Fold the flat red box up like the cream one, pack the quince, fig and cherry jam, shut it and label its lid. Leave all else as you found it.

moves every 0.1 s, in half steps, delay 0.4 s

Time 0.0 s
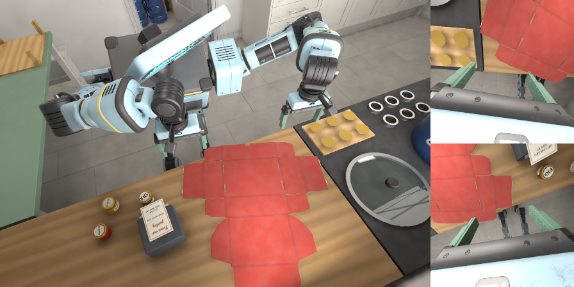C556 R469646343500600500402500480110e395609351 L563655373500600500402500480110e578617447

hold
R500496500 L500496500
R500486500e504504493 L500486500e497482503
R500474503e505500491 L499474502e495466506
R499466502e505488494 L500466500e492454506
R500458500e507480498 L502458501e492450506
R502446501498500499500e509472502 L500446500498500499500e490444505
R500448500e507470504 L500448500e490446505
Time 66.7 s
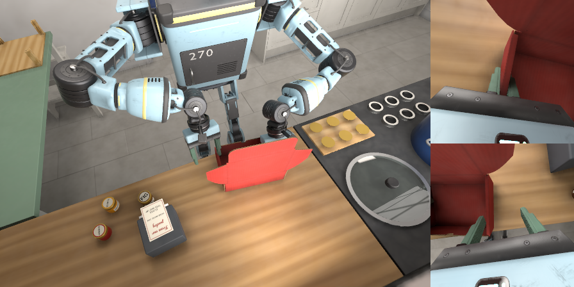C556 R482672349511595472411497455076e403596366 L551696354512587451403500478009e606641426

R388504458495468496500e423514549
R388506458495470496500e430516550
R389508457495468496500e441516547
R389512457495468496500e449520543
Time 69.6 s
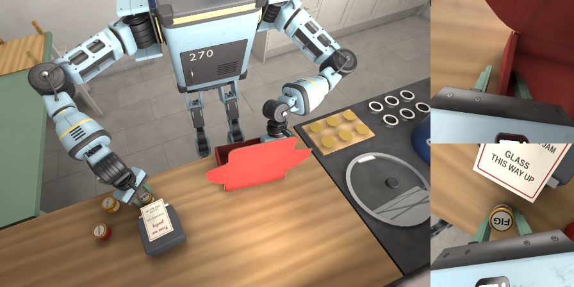C556 R427695323519598491459500409045e373609382 L551695354512587451403500477044e606641426

R508392533500492500500 L495406554500510500500e530456508
R523418565500478500500e470474532 L514410539503532497500
R543456593502464501500e479482524 L535426520505556497500
R577482585502464501500e508486494 L546438508506568500500
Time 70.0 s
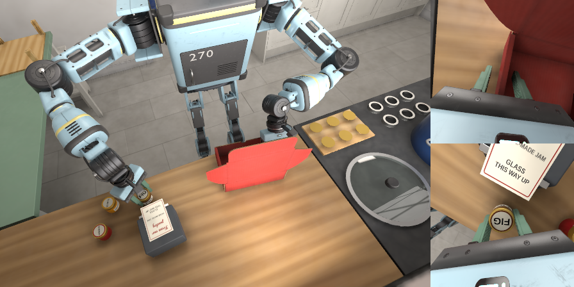C556 R427688323519598491459500409045e371606384 L551689357512586451403500478044e608639427

R606494561500468500500 L550446501506570500500
R620506538502474501500 L548456497504570501500
R622506524501478498500e579490433 L545454491502570501500
R623504520501480498500e588490436 L539452486498568506500
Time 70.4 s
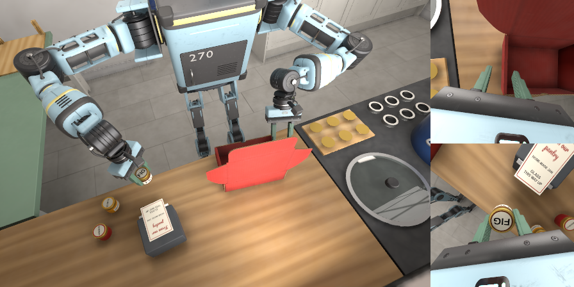C556 R432671337520598494474499404045e365601390 L553670366501587451400501501044e618628433

R622504518500482500500e595494439 L531452482495566512500
R623504520500486500500e603496446 L528454477490566518500
R625502518498488499500e606498454 L525456471487566521500
R623500517498488499500e609500462 L521458457486562522500
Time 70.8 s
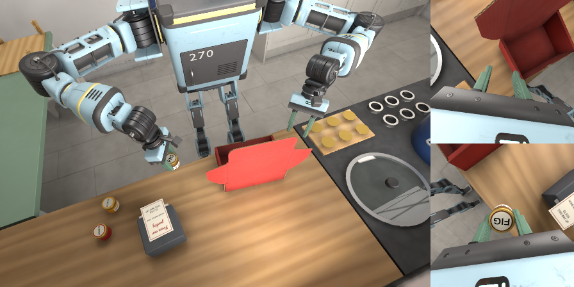C556 R457671347520598499494500400045e378598379 L564659365476589460414500551044e626618446

R616504516500490500500e607504471 L519466448489556522500
R614502515501492498500e608506480 L514480441490542518500
R620502517500490497500e614508488 L510502434495522509500
R625502518498490499500e617514496 L506514447
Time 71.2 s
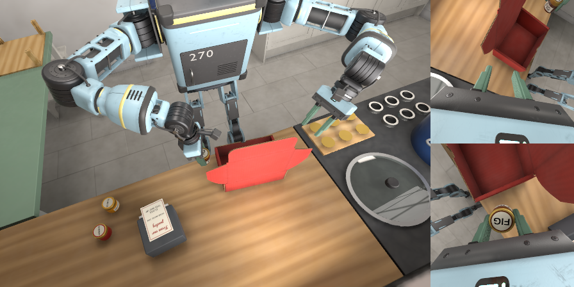C556 R484671351520598501506500400045e400597367 L570648361448581473450496586044e626616446

R629502519498490499500e622516506 L503508476498500499500
R607524516500492500500e606526512
R575556512498494499500e576540513
R537582503e545550510 L500502500
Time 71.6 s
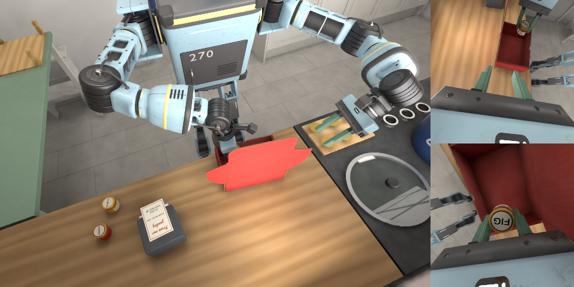C556 R510672355520598503514500401045e425599362 L574644348432572487479498598044e618618430

R510590498e523554507
R500576497500500500500e512544505
R498548499
R497524500
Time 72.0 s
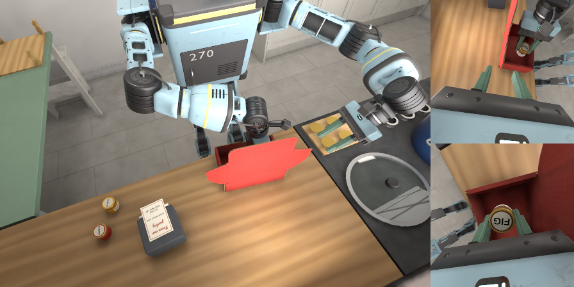C556 R534678359520598504520500402045e449605365 L574645345432572487480498598044e616618428

hold
R497504500
hold
hold
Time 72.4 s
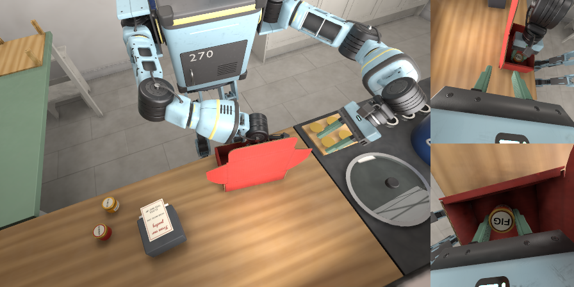C556 R535694359520598504520500402045e452614366 L574646345432572487479498598044e616619428

R500500500500500500500
hold
hold
hold
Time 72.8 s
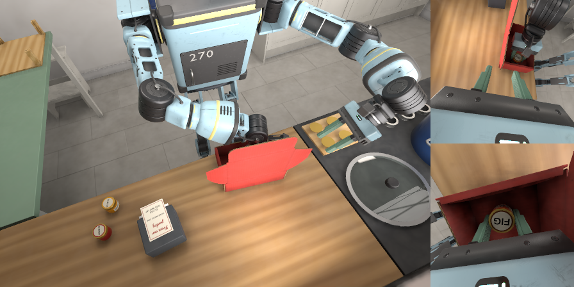C556 R535694359520598504520500402045e452614366 L574645345432572487479498598044e616618428

R500500500500500500530
hold
hold
hold
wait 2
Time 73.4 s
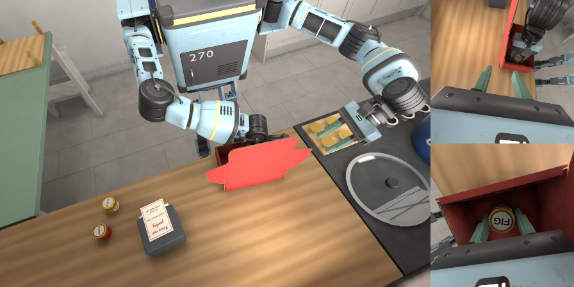C556 R535694359520598504520500402059e452615366 L574645345432572487479498598044e616619428

R497490500
R490462499
R480432496
R467406492e458438487
R446408493500504500500
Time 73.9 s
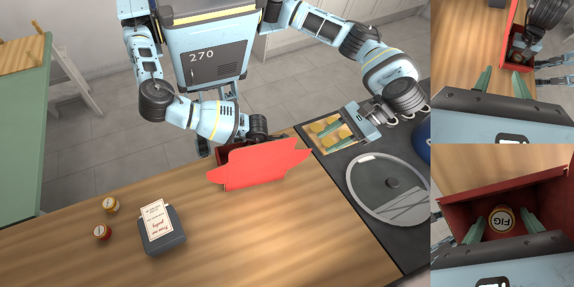C556 R535694359520598504520500402075e452615366 L574645345432572487479498598044e616618428

R411442486500510500500
R384476484502516501500e389472494
R373492482502518501500e382482501
R375494482500516500500e382486511
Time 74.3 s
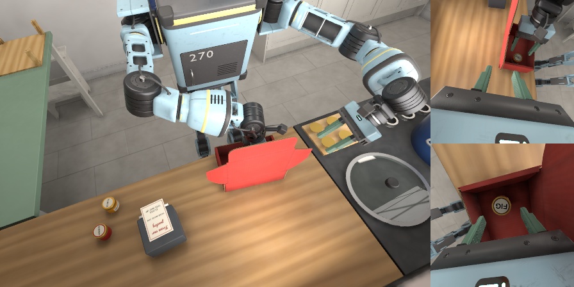C556 R530678357521598504520499402075e446606364 L574645345432572487479498598044e616619428

R374498483500516500500e382492520
R375494482500516500500e384492529
R377498480502516501500e389500536
R376498475502514501500e397502543
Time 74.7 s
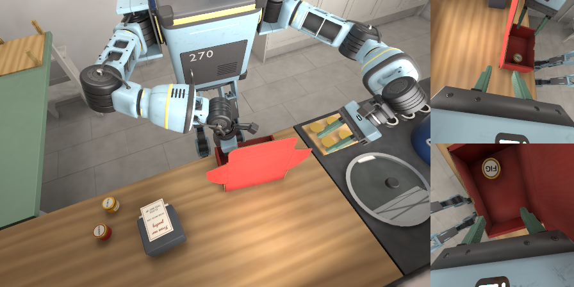C556 R504672354521598501508499400075e423598362 L574645345432572487479498598044e616618428

R377502468502510501500e403506548
R380500462500508500500e413508552
R381504460500508500500e422510554
R381504457500508500500e434512551
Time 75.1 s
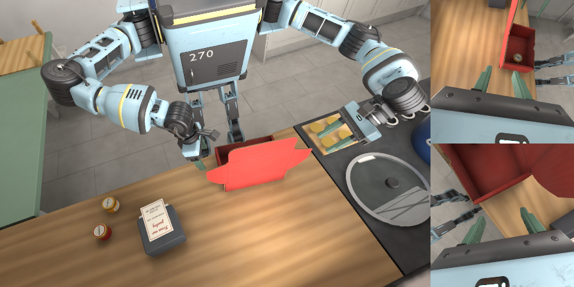C556 R477671349521598499496499400075e397597368 L574645345432572487479498598044e616618428

R381504455500506503500e447510546
R383506454500506503500
R383504454500506500500
R384504457500506500500
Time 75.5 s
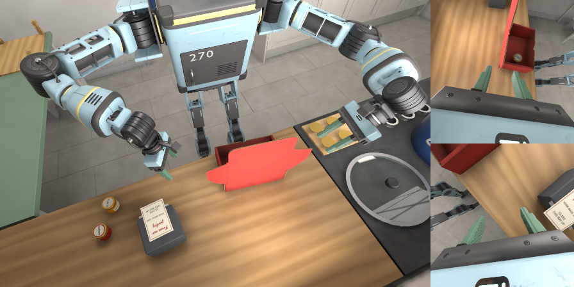C556 R450672341522598497489500401075e377599379 L574645345432572487479498598044e616618428

R382504456500506500500
R381506455499506502500e484504518
R383506454499508502500e492500509
R399514460
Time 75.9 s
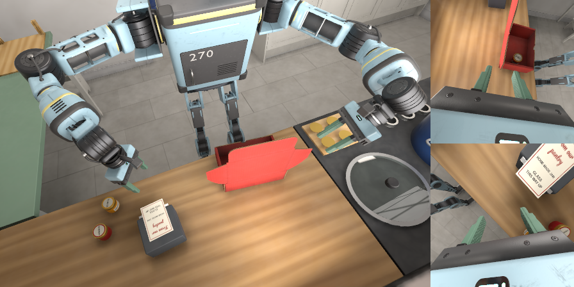C556 R424673331521598497485500401075e366602389 L574645345432572487479498598044e616618428

R439538473500504500500
R475548486
R494528495
hold
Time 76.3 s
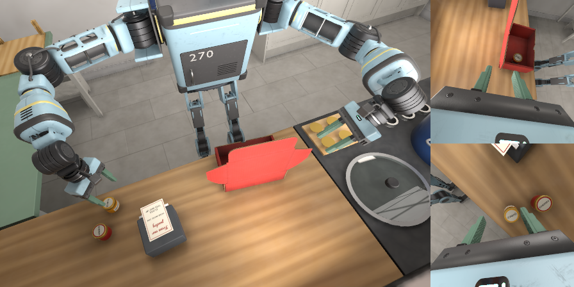C556 R398674321521598495480500402075e362603394 L574645345432572487479498598044e616619428

hold
hold
R506534500
R511564499
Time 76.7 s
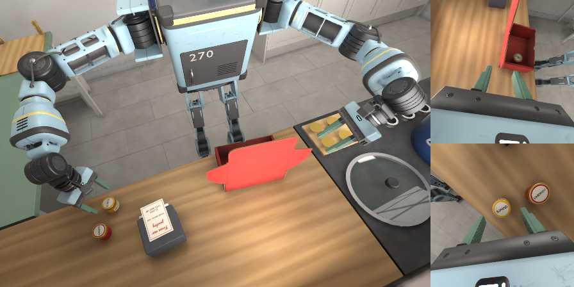C556 R393681318521598496479500402075e363606392 L574645345432572487479498598044e616618428

R511568499
R510552498
R506530500e509504489
hold
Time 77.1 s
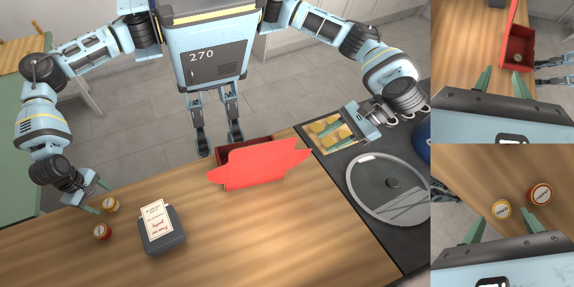C556 R394686319521598496479500402075e363607392 L574645345432572487479498598044e616618428

R500500500
R502502501500498500500
R500502500
hold
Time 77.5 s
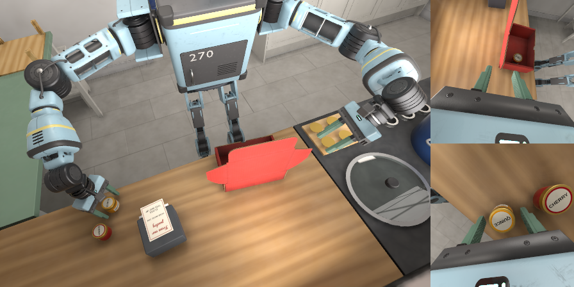C556 R395695318521598495479500402075e366610389 L574645345432572487479498598044e616618428

R500498500500500500460
R500498500500500500460
R500500500500500500460
R500500500500500500460
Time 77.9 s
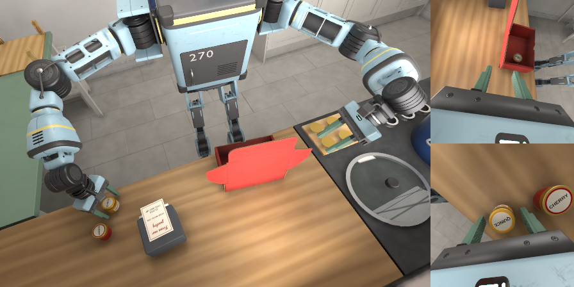C556 R395695318521598495479500402075e366610389 L574645345432572487479498598044e616618428

R500500500500500500490
R500500500500500500490
R500496503500500500490
R497472516
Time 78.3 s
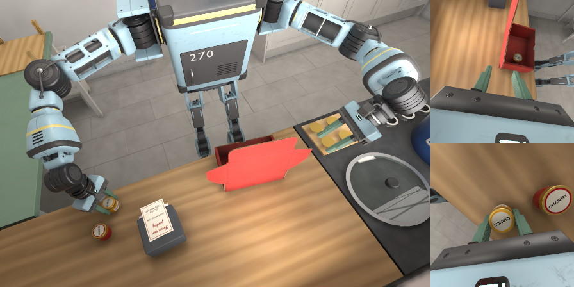C556 R395695318521598495479500402045e366610389 L574645345432572487479498598044e616618428

R492442533
R491412550
R499400560
R539420555502496501500
R584450547502492501500
R615476536502490501500e513486479
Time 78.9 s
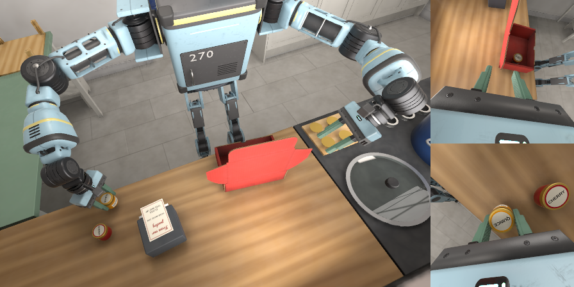C556 R394689322520598495480500402045e362608393 L574645345432572487479498598044e616618428

R625492529501488498500e527484460
R627500528501488498500e536486449
R627502528501488498500e545486441
R627500528500488500500e551490438
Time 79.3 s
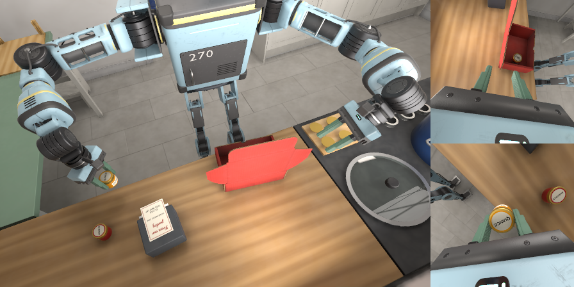C556 R403672333520598495482499402045e356605402 L574645345432572487479498598044e616618428

R625496527500490500500e561488436
R625498527500490500500e568484437
R628498526500488497500e583486435
R625502527501488498500e588492438
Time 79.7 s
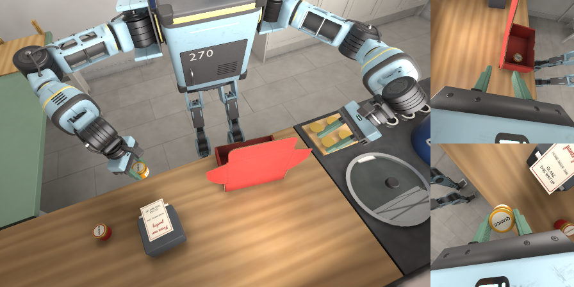C556 R430672340520598498491500400045e364602392 L574645345432572487479498598044e616618428

R628500524500488500500e598496442
R626500519500488500500e606494449
R628502521500488500500
R626504519498488499500
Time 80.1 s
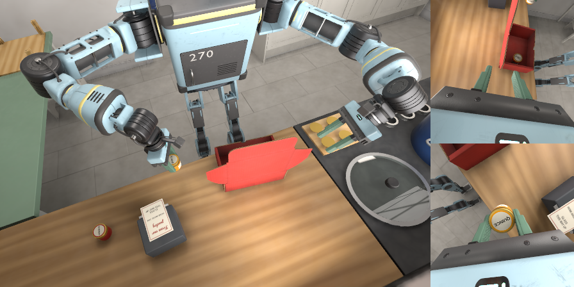C556 R458671346520598500499500400045e379599377 L574645345432572487479498598044e616618428

R626502517500486497500e616506473
R626504517501486498500e621506483
R622510515498488499500e618514492
R592540513498492499500e589530498
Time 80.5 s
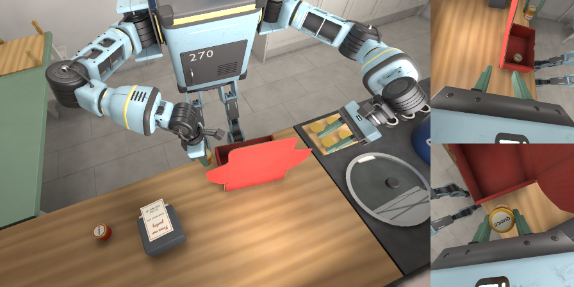C556 R486672351520598502508500400045e403598366 L574645345432572487479498598044e616619428

R554572507500494500500e561548500
R523588501e533554502
R503586497498500499500e516548503
R497562497
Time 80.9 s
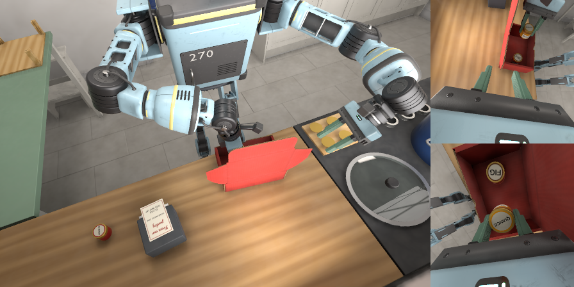C556 R514673355520598504518500402045e429600362 L574645345432572487479498598044e616618428

R497534500
R498516499
hold
hold
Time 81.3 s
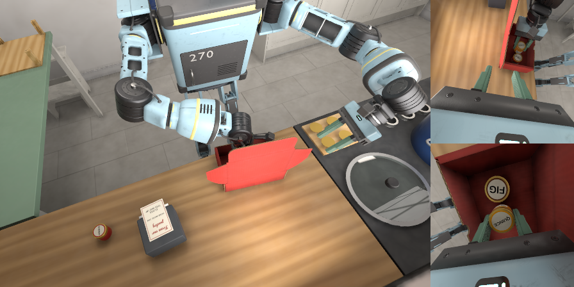C556 R522691356520598504521500402045e439611363 L574645345432572487479498598044e616618428

hold
R498506499500500500530
R498498499
R494468498
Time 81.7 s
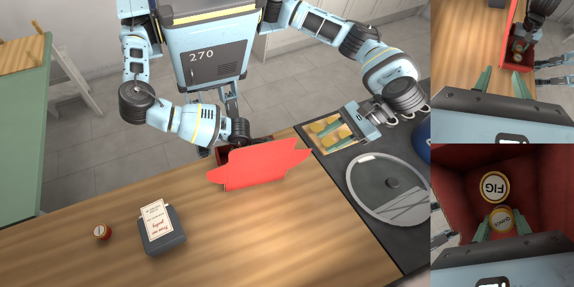C556 R521694356520598504521500402045e439613363 L574645345432572487479498598044e616618428

R485436495
R471410494499502502500e463442497
R456402493500506500500e449434498
R424430490500514500500
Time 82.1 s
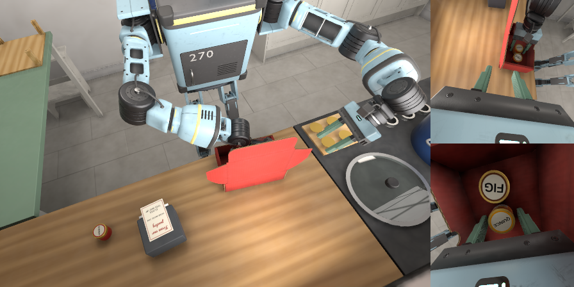C556 R521695356520598504521500402069e439613363 L574646345432572487479498598044e616619428

R391470488502522501500
R378486485502528501500e383482515
R378492485500528500500e386484525
R377496480500526500500e386492534
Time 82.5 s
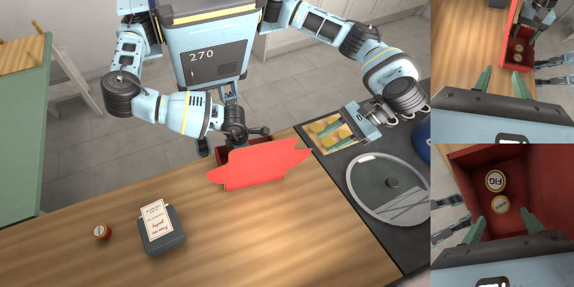C556 R515677355521598503519499402075e431602362 L574645345432572487479499598044e616618428

R379496475502524501500e395498539
R383500464502520501500e405504542
R389500451500516500500e418506543
R390502441500514500500e433508540
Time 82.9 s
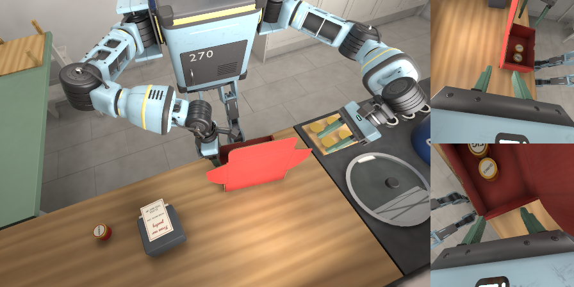C556 R490672351521598499499499400075e406597365 L574645345432572487479498598044e616618428

R395502435502512501500e444512537
R397502432500510500500e457510531
R396506434500510500500e468508525
R397504432499510502500
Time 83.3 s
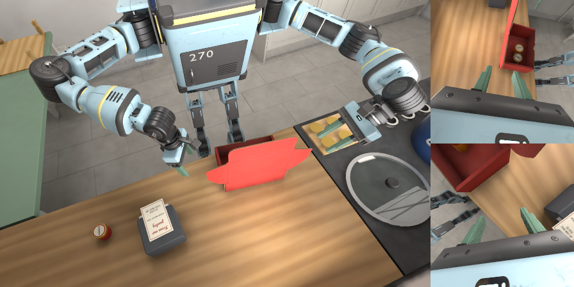C556 R464671343521598496484500401075e385598374 L574645345432572487479498598044e616619428

R397504432499510502500
R397504432500510500500
R395502432500510500500
R396502431499510502500e507506492
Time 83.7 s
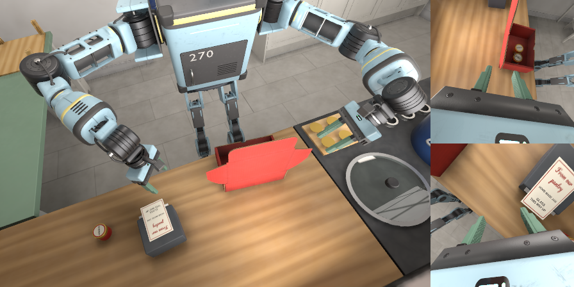C556 R441672329521598495475500403075e374600381 L574645345432572487479498598044e616618428

R397504432499510502500e516504485
R405504436499510502500e524510478
R409504440499510502500e532514475
R434522454499508502500
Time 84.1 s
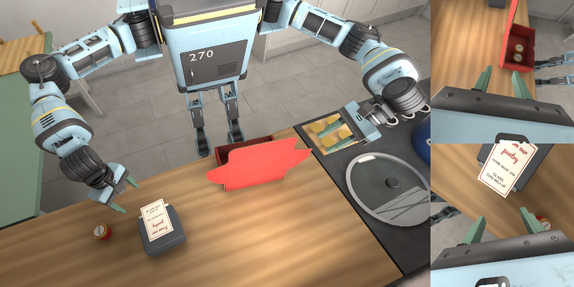C556 R418673314520598494468500405075e372603383 L574645345432572487479498598044e616618428

R465548470
R489544485
hold
hold
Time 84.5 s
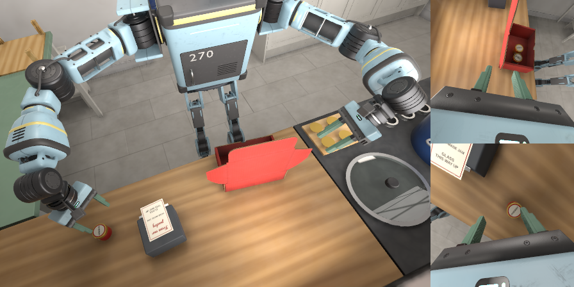C556 R397674300519598492461500408075e377605379 L574645345432572487479498598044e616618428

R500500500
hold
hold
R504524498
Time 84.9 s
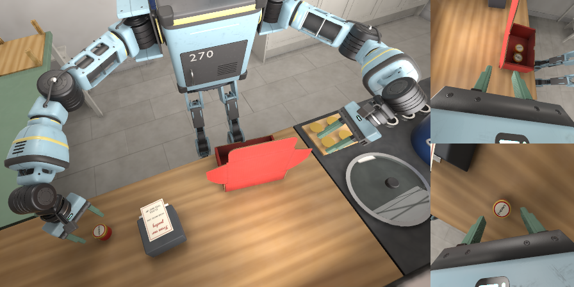C556 R392681295519598492460500408075e382610375 L574645345432572487479498598044e616618428

R507554498501500498500
R510568498
R508560497
R505538497
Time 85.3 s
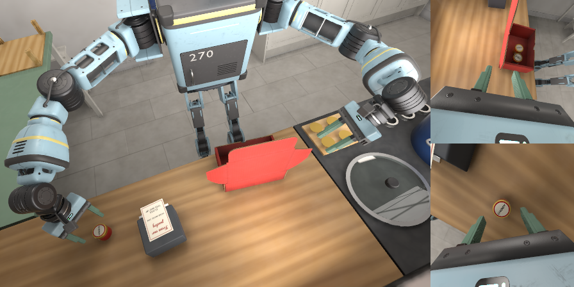C556 R392681295518598491460499409075e382610375 L574645345432572487479498598044e616618428

hold
hold
hold
R500500500500502500460
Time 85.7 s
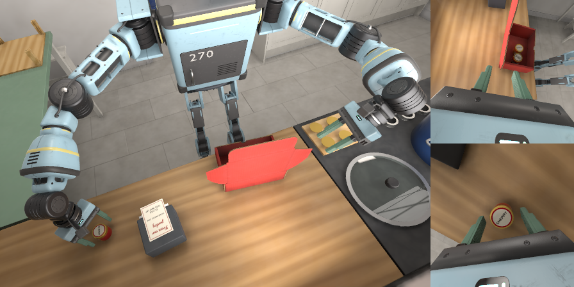C556 R394694295519598492460500408075e387618373 L574645345432572487479498598044e616618428

R500500500500502500460
R499500502500500500460
R499500502500500500460
R500500500500500500490
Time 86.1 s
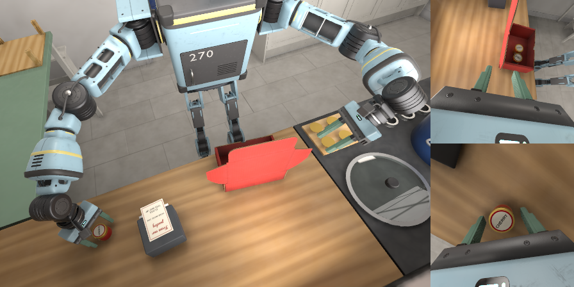C556 R394695295519598492460500408075e388619373 L574645345432572487479498598044e616618428

R500500500500500500490
R500498500500500500490
R498480511
R495452527e447454528
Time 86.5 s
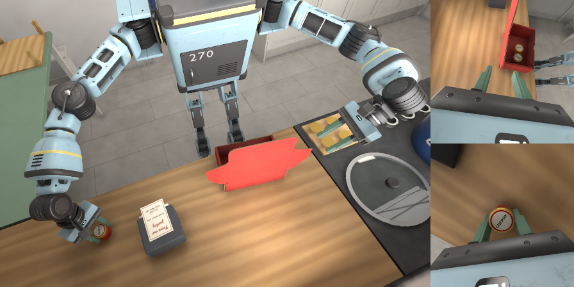C556 R394695295519598492459500409045e387619373 L574645345432572487479498598044e616618428

R490422545e427438545
R491402559e420438558
R517412565500494500500
R559436567500488500500
R591466563503484500500
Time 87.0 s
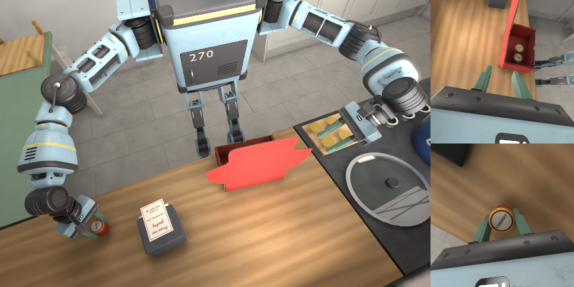C556 R393688299519598491459500409045e381614376 L574645345432572487479498598044e616618428

R606488558503482500500
R615498557501482498500e505490494
R615500557500482500500e513486488
R615498557500482500500e520492480
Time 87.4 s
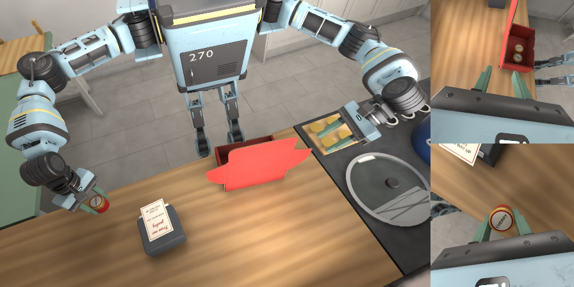C556 R400672313519598492464499407045e367604388 L574645345432572487479498598044e616618428

R616498556501482498500e525494474
R613504556501482498500e534494466
R614498554500482500500e543490463
R612494554500482500500e551488460
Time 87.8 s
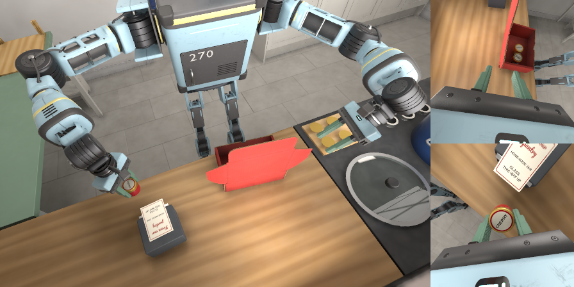C556 R425671325520598495477499403045e367602388 L574645345432572487479498598044e616618428

R612500557501482498500e558492458
R616502550500482500500e573496452
R618500541500482500500e584494451
R620502535501480498500e596496454
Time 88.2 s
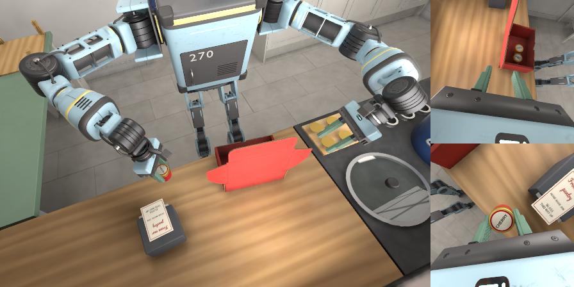C556 R450671338520598498490500400045e375600381 L574645345432572487479499598044e616618428

R622502524501482498500e605500459
R623504517500482500500e614506464
R624510515498482499500e617510472
R596534509498486499500
